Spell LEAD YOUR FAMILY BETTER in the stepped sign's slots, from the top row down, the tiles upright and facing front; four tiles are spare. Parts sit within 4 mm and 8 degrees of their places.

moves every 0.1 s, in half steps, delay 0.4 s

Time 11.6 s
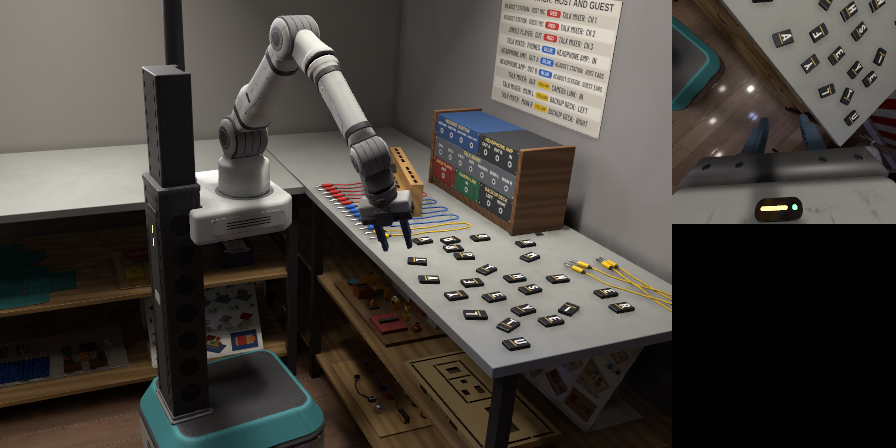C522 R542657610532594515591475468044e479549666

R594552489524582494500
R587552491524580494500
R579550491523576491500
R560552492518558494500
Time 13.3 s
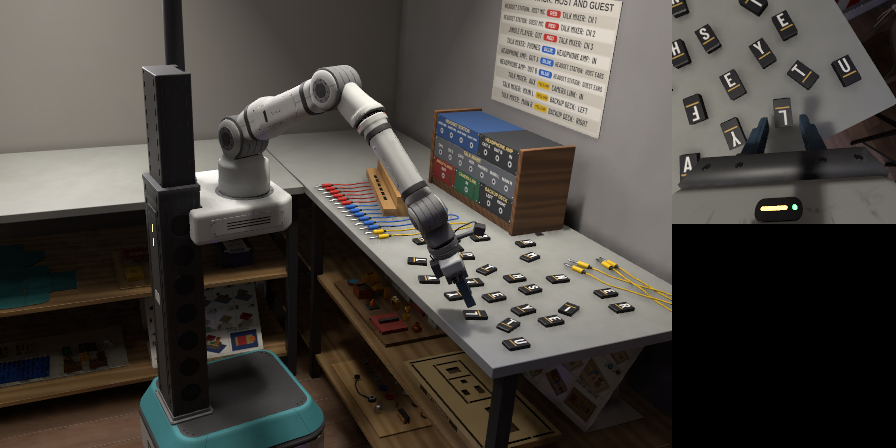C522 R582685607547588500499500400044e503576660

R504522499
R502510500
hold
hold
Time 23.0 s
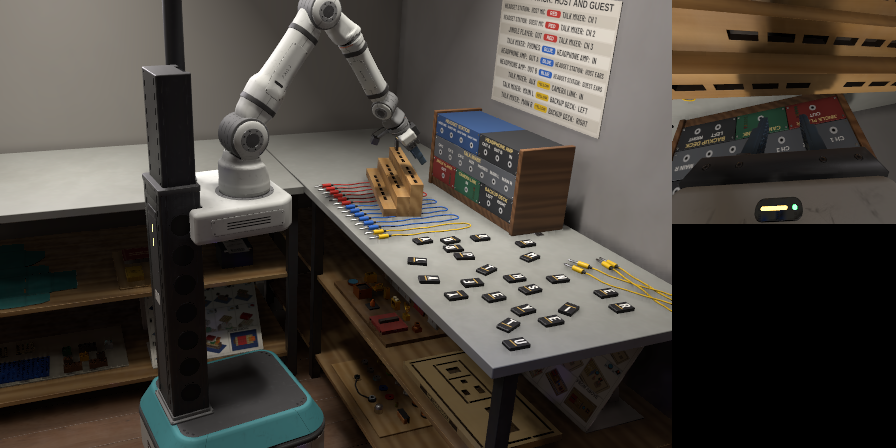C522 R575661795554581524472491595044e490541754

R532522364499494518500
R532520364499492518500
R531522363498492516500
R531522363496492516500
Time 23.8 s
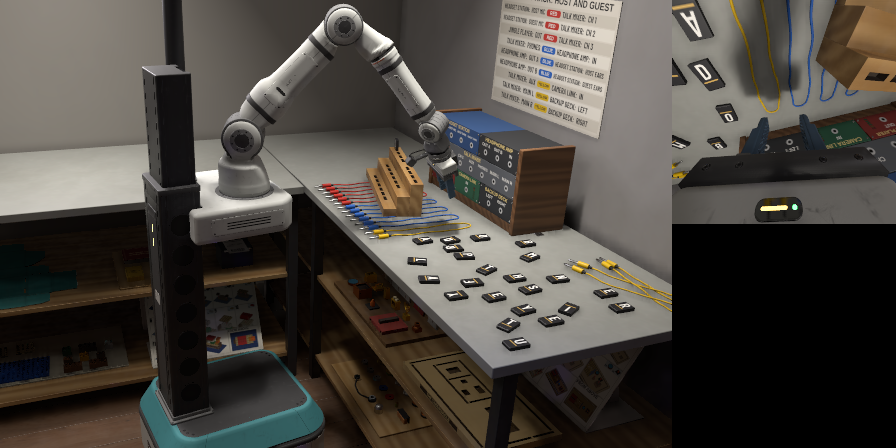C522 R589670741528592527466483592044e507548726

R523520361491494512500
R523520359491494512500
R523520361489496510500
R521520359489496510500
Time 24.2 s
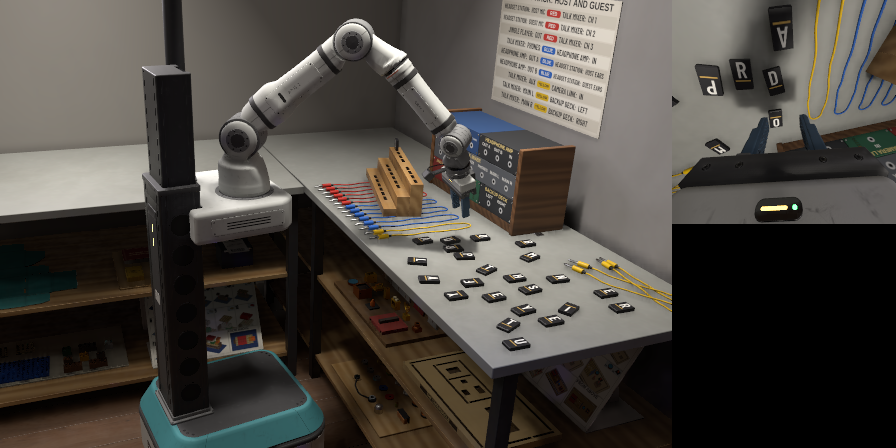C522 R595674714518595525463483591044e514555713

R519518358489496510500
R519518358488496507500
R519518358486496507500
R517518358484496504500
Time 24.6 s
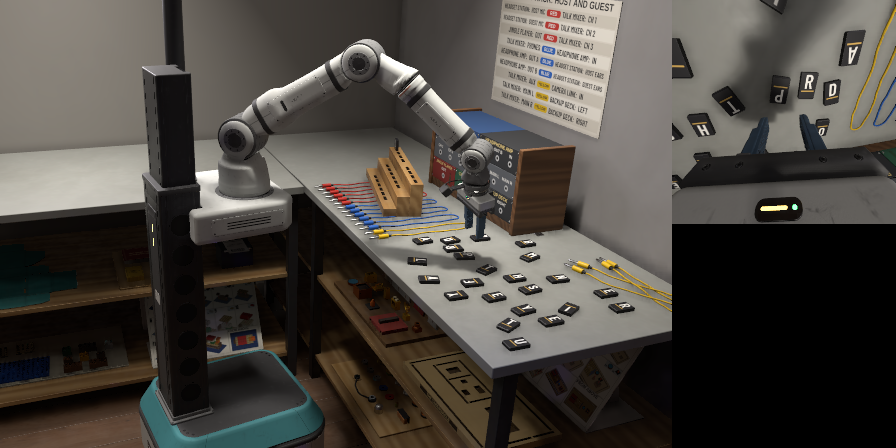C522 R600678686509598520460486591044e520566699

R517518358483498504500
R515518370481498501500
R511518393483498502500
R508520430489498501500
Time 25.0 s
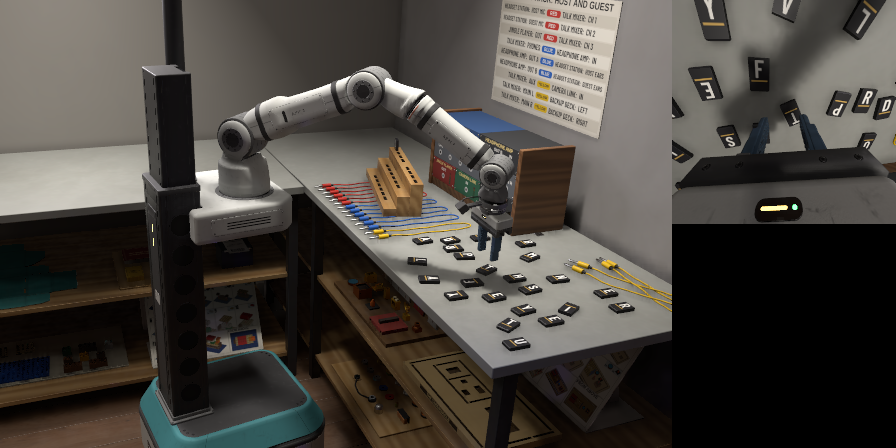C522 R603681658503599512458491590044e524581687

R504524466
R502522492500500502500
R502514500
hold
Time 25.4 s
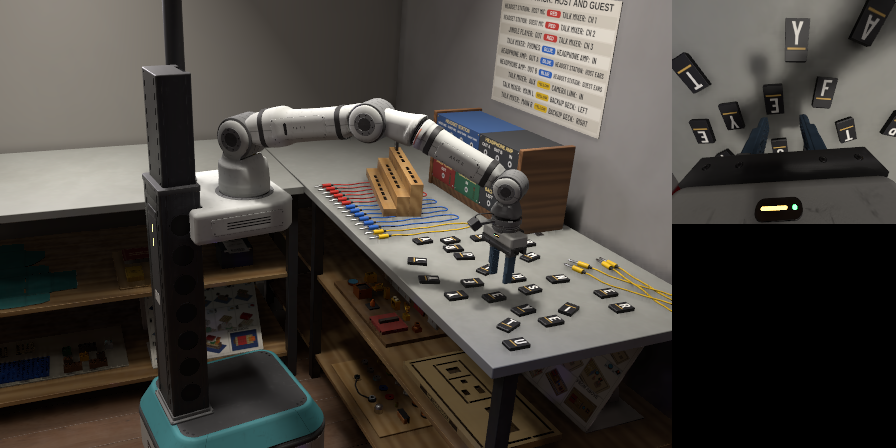C522 R606685633501600501457500590044e527599677

R502502500
hold
hold
hold
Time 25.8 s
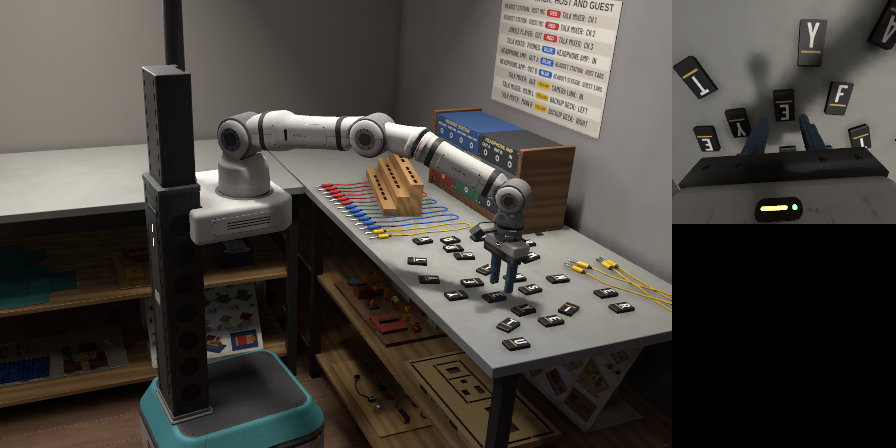C522 R606689631500600500457499590044e528607675

R496516501500502500500
R493534502500504500500
R494540500
R498530500
hold
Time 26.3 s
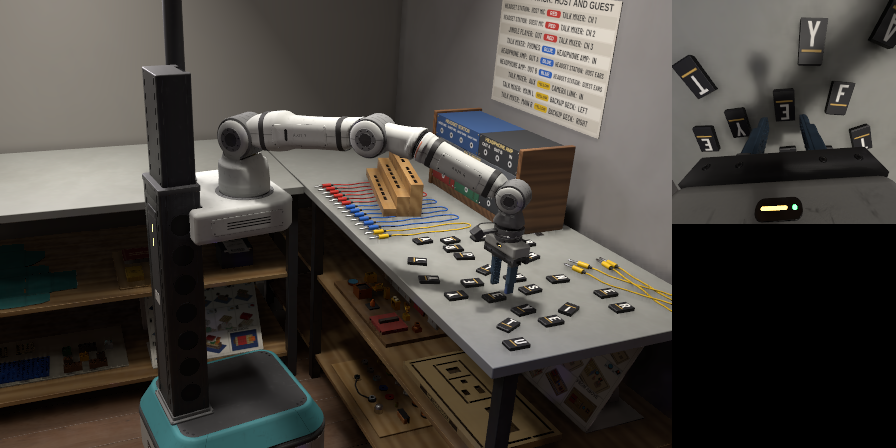C522 R606689631500600500457500590044e528608675

hold
R500500500500500500478
hold
hold
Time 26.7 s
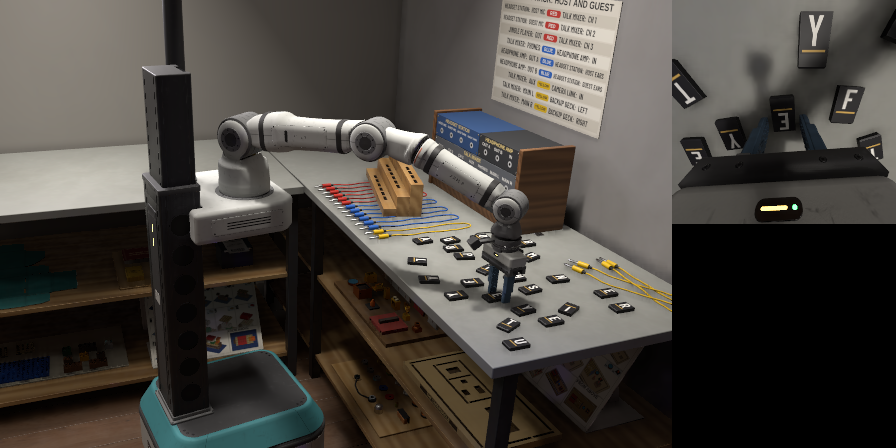C522 R605696631500600500459500591044e528610675

hold
hold
hold
hold
hold
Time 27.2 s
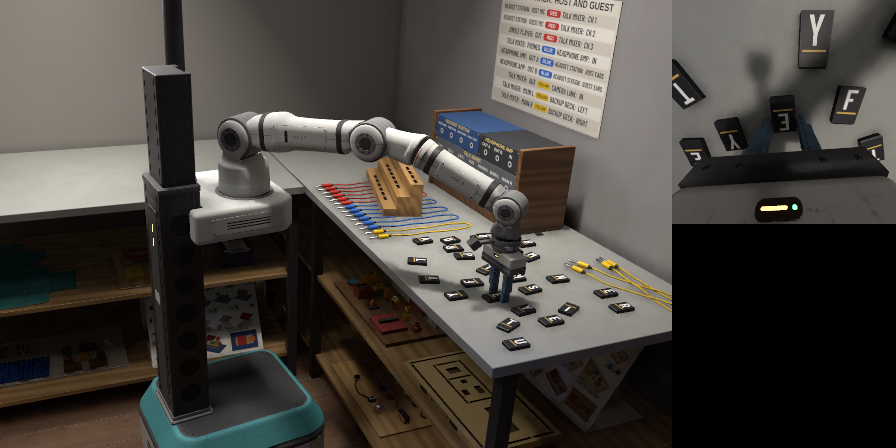C522 R605696631500600500459500591032e528610675

R500484500
R500470502499500498500
R499464518501502496500
R499470543503502495500
R500474581509502496500
R499472611512502495500
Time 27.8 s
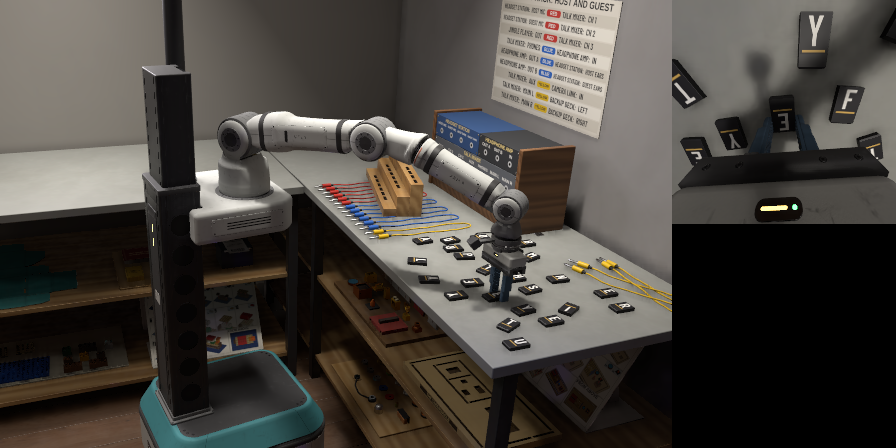C522 R606694631500600500459500591031e528610675

R496474631514504493500
R496476639514504493500
R496478639513504491500
R494478639511504490500
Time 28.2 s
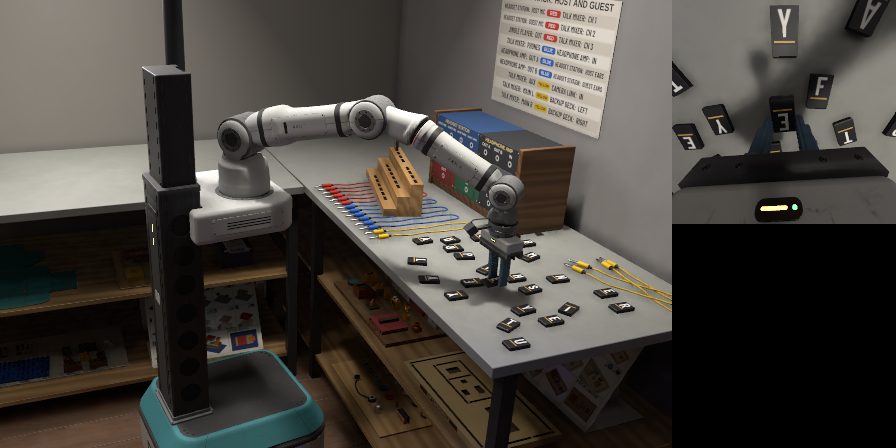C522 R605688642503600504460498592031e527597678

R492478638509504488500
R490478638510506486500
R490478638508506485500
R488478637506506485500
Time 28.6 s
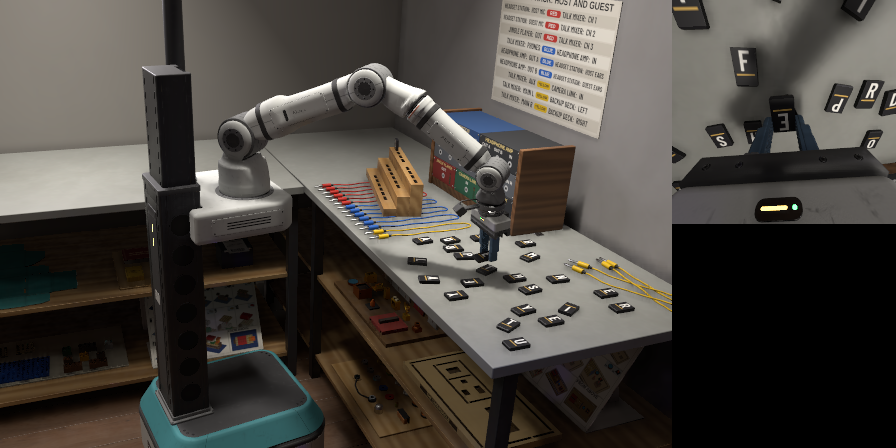C522 R605684669509599512462493592031e525579690

R488478637506506485500
R488478637506508485500
R486476637504508483500
R484476636502508482500
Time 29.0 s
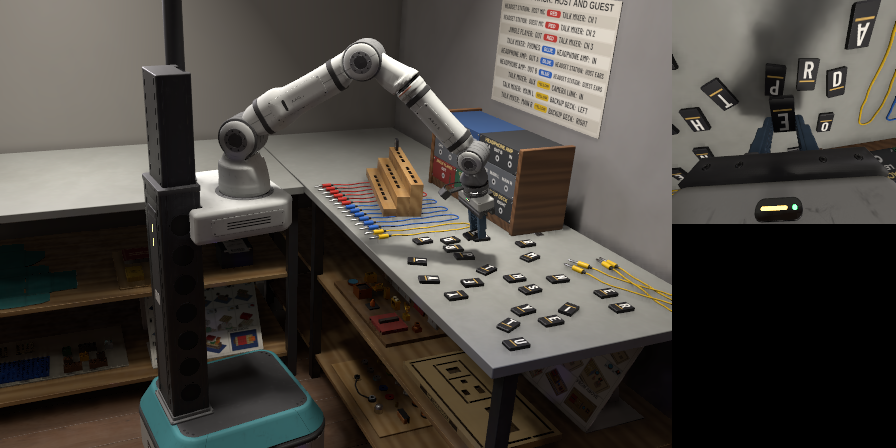C522 R603680697519597516465491593031e521566703

R482476636502508482500
R481476633503506480500
R481476633501506480500
R479476633502506478500
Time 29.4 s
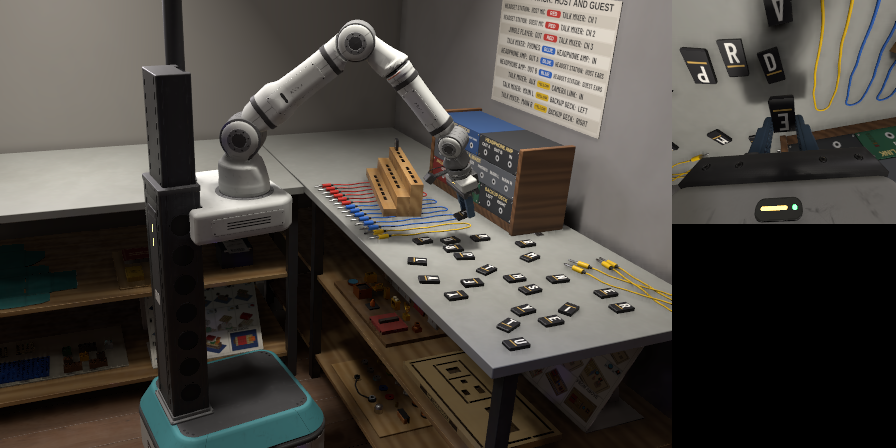C522 R600675724531593518469493595031e516556717

R478474635502506478500
R475474632500506475500
R474470634500506475500
R472468633503506474500
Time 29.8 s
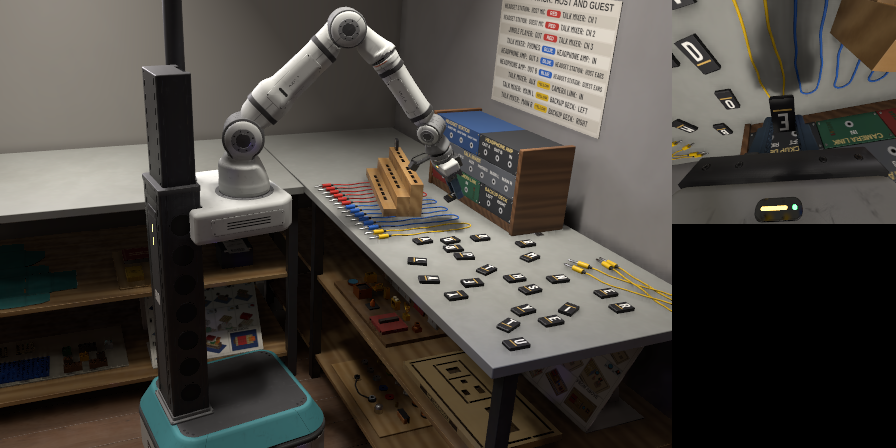C522 R596671751545588516473496596031e509550731

R470466633504506474500
R469468632505504472500
R465468631505506472500
R463470631507506473500
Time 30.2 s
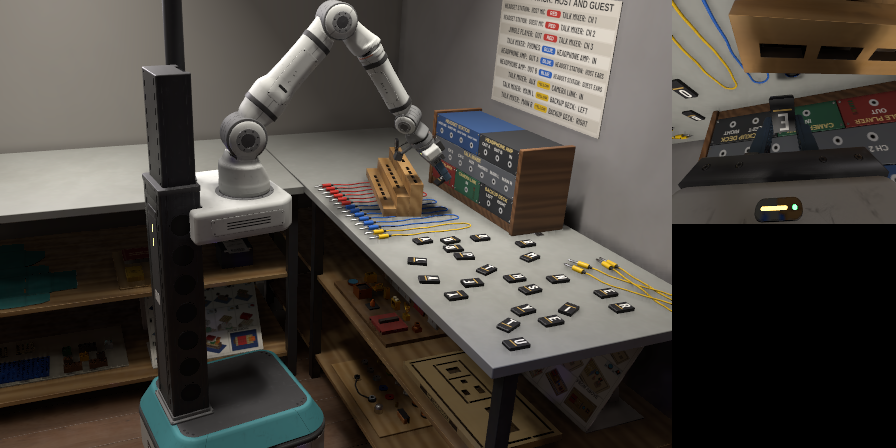C522 R591665777560579514477500597031e502547746

R459472628507508473500
R455472627507508473500
R448476625504508474500
R444478622504506474500
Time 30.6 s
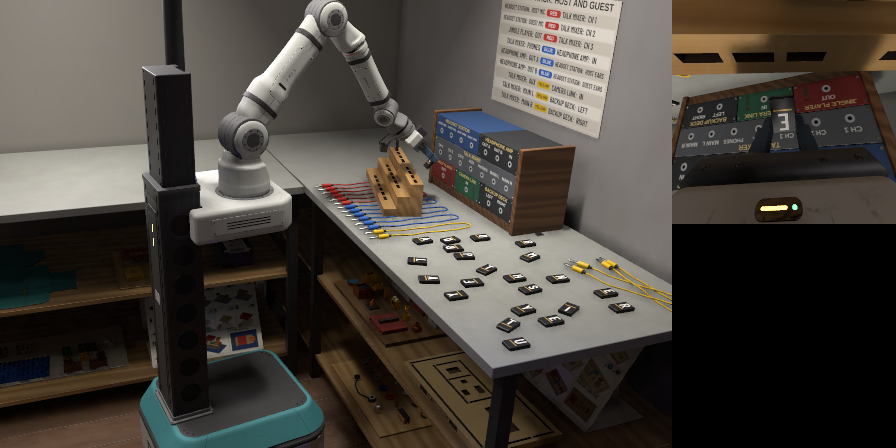C522 R584659804574566514481501598031e495547760

R443484609504506476500
R450486592503504478500
R463492565502504484500
R478498540501504490500
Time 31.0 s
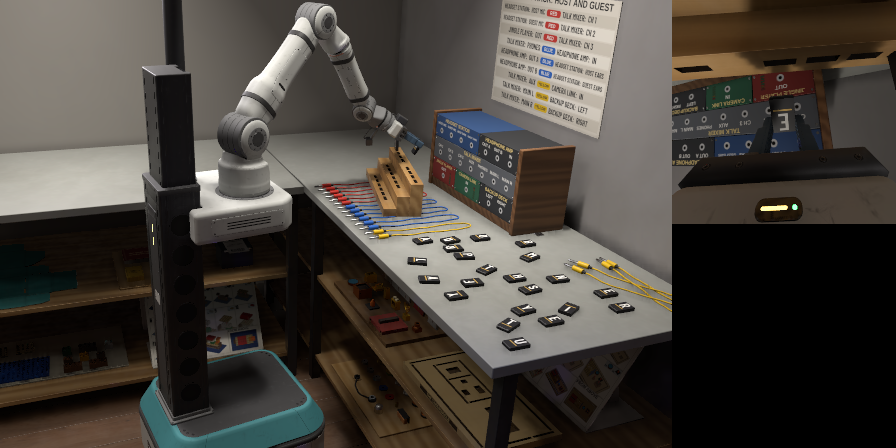C522 R575654829585551512486500599031e487551775

R491510518
R497520505
R500516500
R500510498
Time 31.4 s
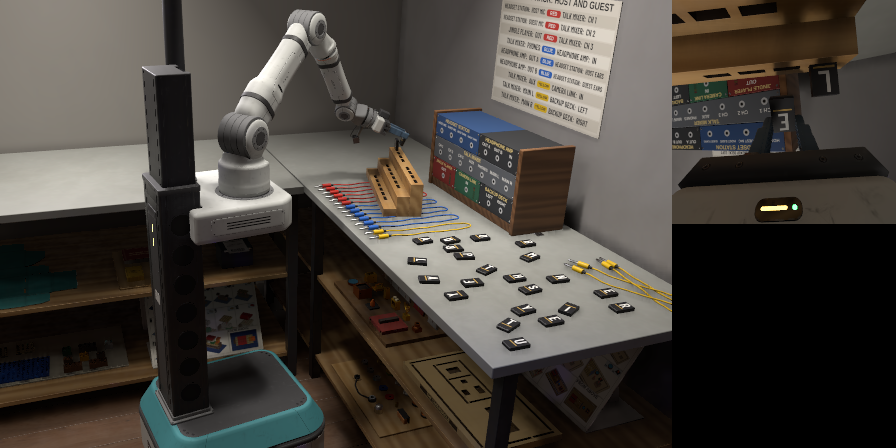C522 R566651846592538510490499599031e481557788

hold
hold
hold
R494500499500500485500
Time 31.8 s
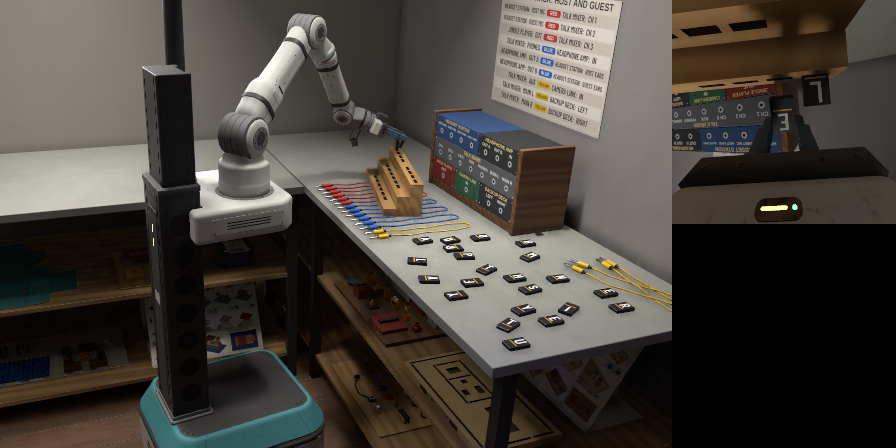C522 R565654847592537509490500600031e480560791

R490500498501500471500
R486504498502500461500
R488504499504500462500
R486504498504500462500
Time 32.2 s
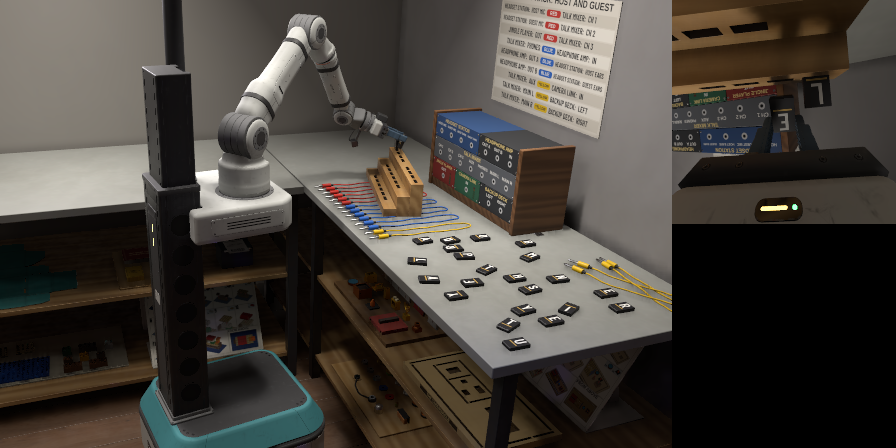C522 R565655847592537509490500600031e481561791

R488504499503500464500
R490512498500500475500
R496520499
R500522498
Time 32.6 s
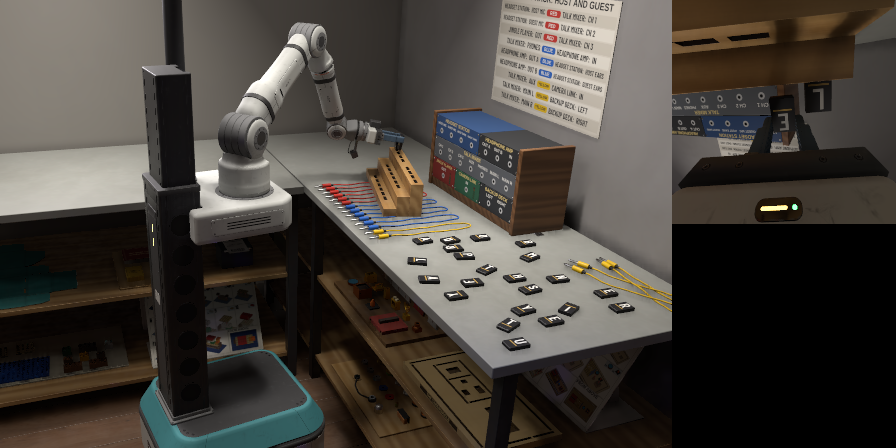C522 R563655847599513510490500600031e481567797

R500524500
R500524498
R502530499
R502532499
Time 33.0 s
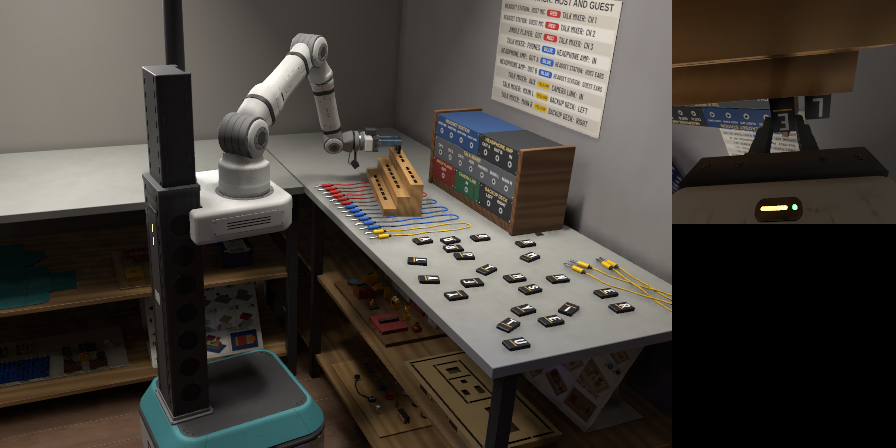C522 R561658846600499510490501600031e482576802

hold
hold
R502516499500500508500
R500500498500500506500
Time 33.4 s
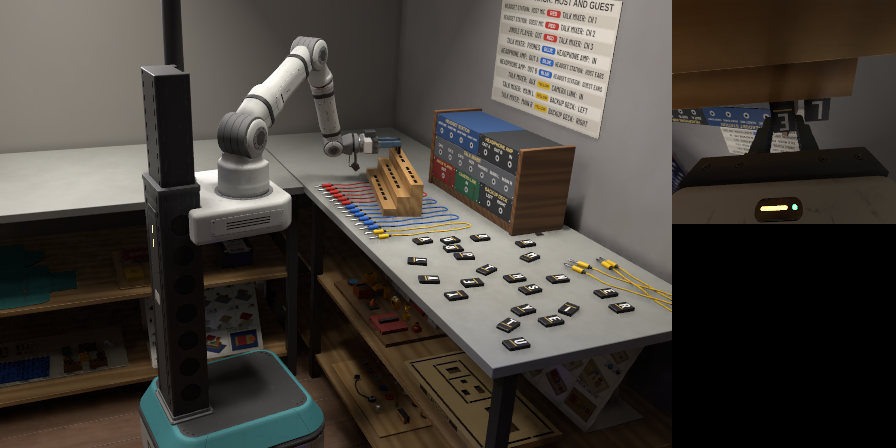C522 R561658847599496510490501600031e482579803

R500484500501500502500
R500470500
R504470501500500508500
R508488500498500524500
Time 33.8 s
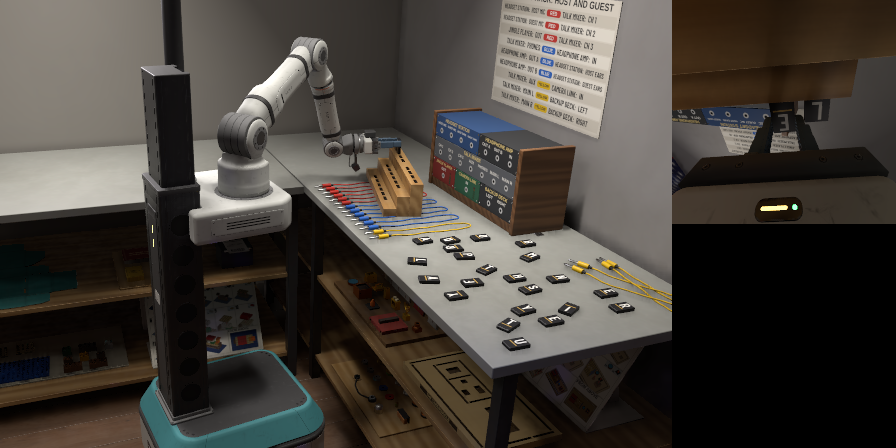C522 R561659847599496510490502599031e483579803

R516498500498500541500
R519502499497502553500
R515500500496500548500
R508500502497500536500
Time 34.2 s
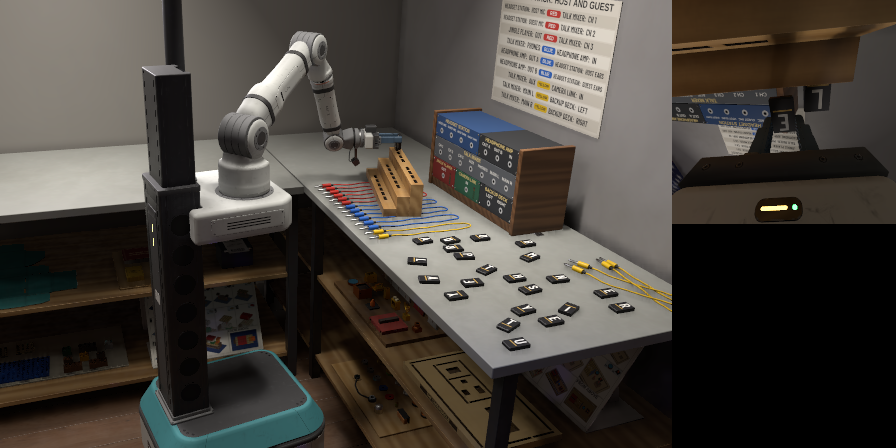C522 R561654847599500510490501599031e481574801

R504500501499500520500
R504500501499500510500
hold
hold
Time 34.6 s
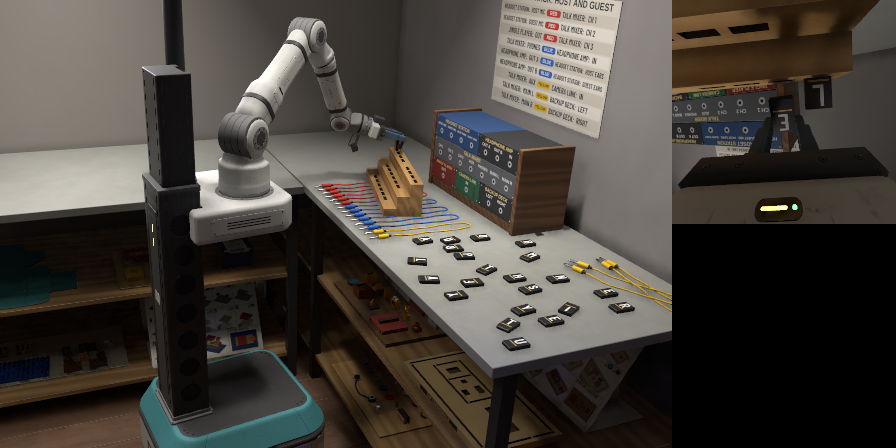C522 R565655847595531509490500600031e481563793

hold
R494500499502500484500
R490500499503500470500
R485504500504500462500
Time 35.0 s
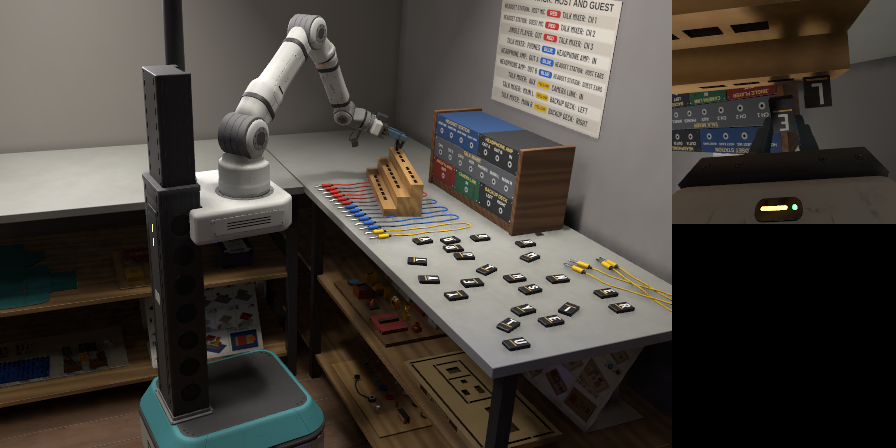C522 R565655847592538509490500600031e481561791

R488504499504500460500
R486504498504498460500
R485504500504498462500
R490510499502500476500
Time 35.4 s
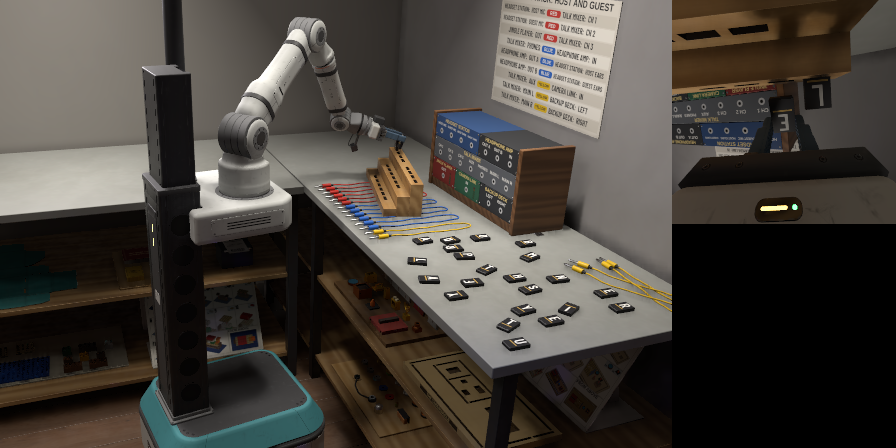C522 R564655847596526509490500600031e481563793

R496518499
R500524498500500498500
R500526500
R500522500
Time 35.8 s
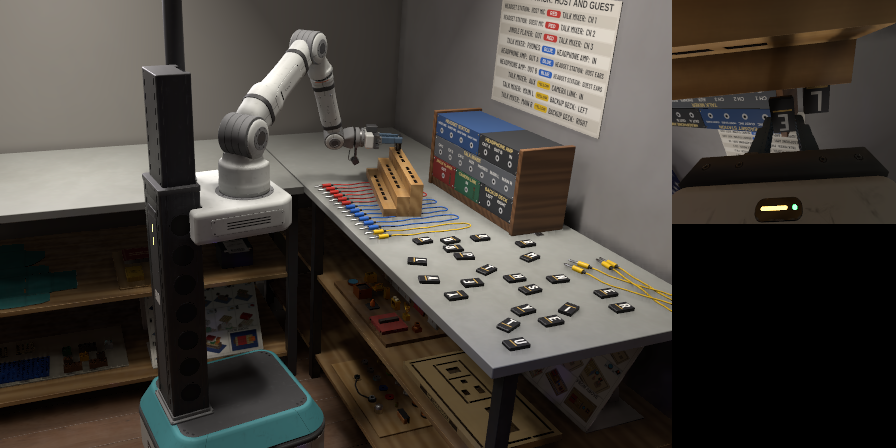C522 R561656847599500511489500599031e481573800

R500520498
R500510498
hold
hold
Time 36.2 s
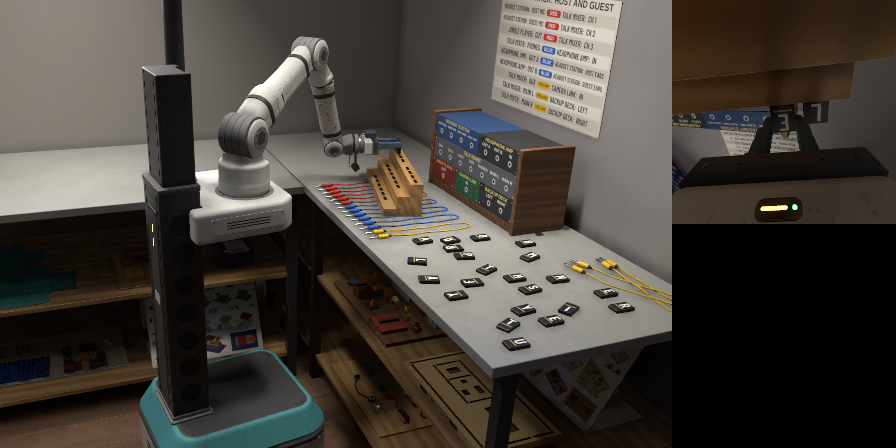C522 R561660847599497511489499599031e482578803

R500502498500500502510
R500502498500500502504
hold
hold
hold
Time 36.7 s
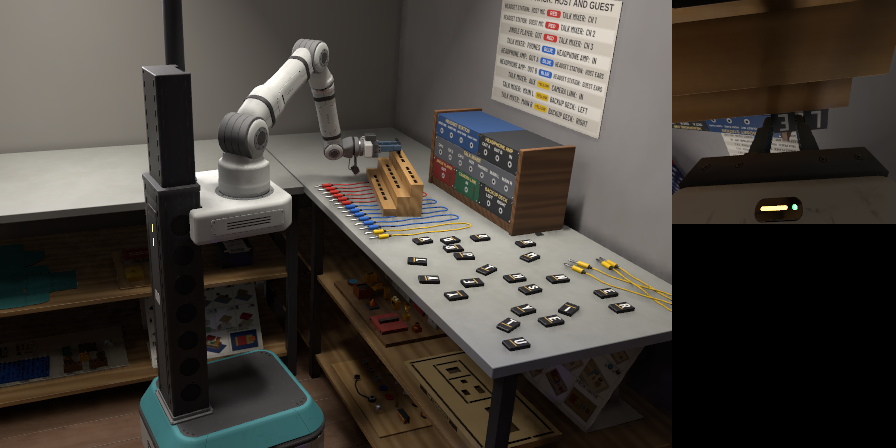C522 R561662847599497511489499599031e483580804

hold
R490494499
R474486497
R468474494502498500500
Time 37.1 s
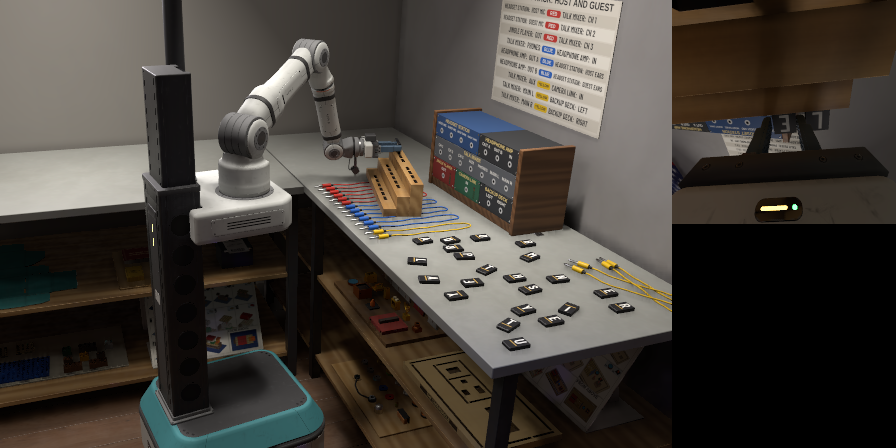C522 R561662847599498511489499599035e483580803

R474464489505496505500
R499456473507492514500
R526450453510490525500
R552460426507488537509
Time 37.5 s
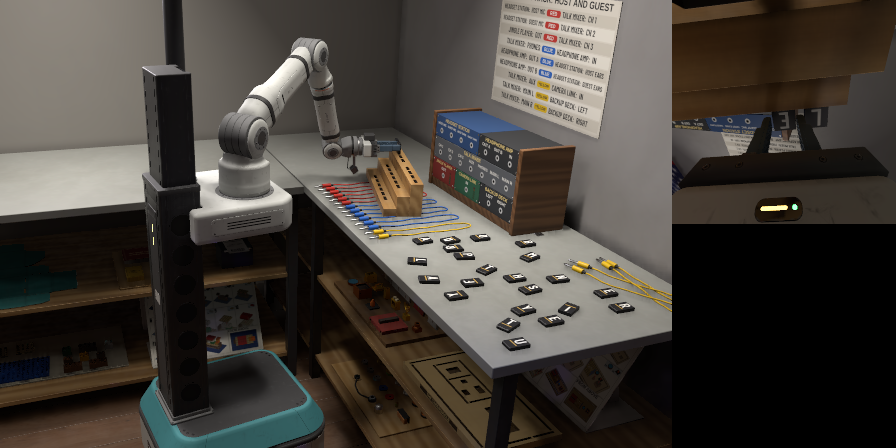C522 R559661846599498511489499599035e482579803

R567486406500488548500
R569514392494486554500
R564532386490488557500
R555542382488488557500
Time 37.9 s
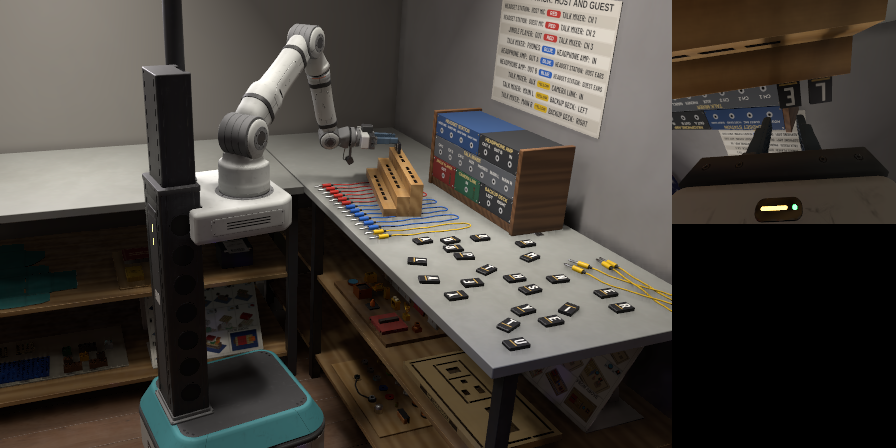C522 R558653842599507516485494599035e480566796

R547548380486488556500
R543550379486488556500
R537548377486490554500
R532546374488492555500
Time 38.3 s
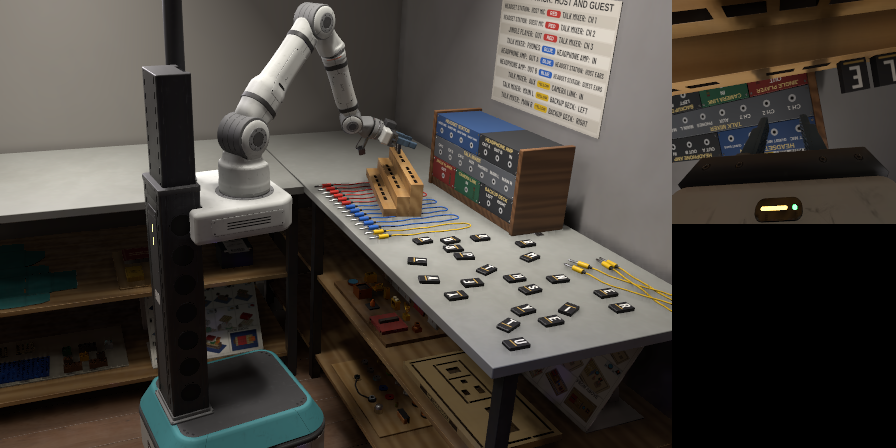C522 R571654821589540523479490597044e487550774

R528544373489494553500
R525542368487494552500
R517542366485492552500
R506540361482492553500
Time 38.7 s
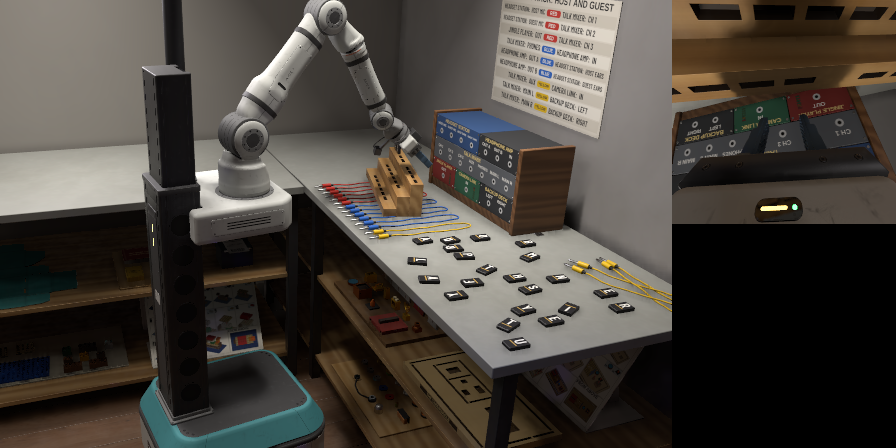C522 R580664797565572523475491596044e495545756

R496536361482492553500
R486532360478490552500
R473530361476486554500
R463528363471484557500
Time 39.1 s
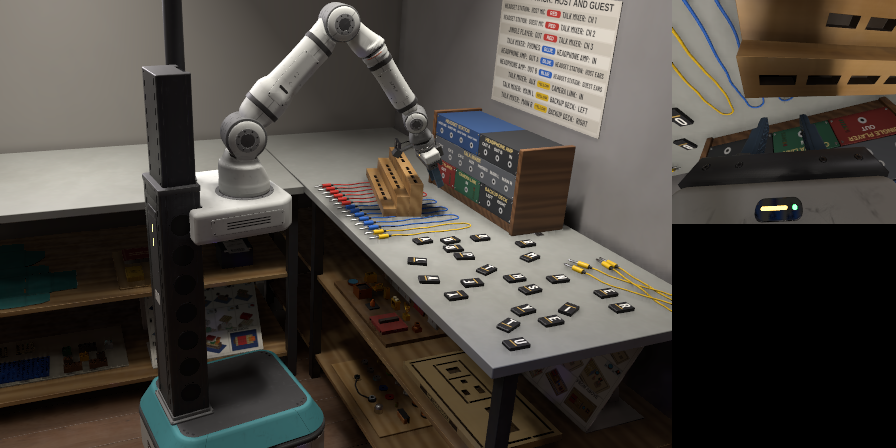C522 R586672771534592518474491596044e505549743

R456526365469484558500
R456522380472486553500
R461520403477488544500
R471522437484490531500
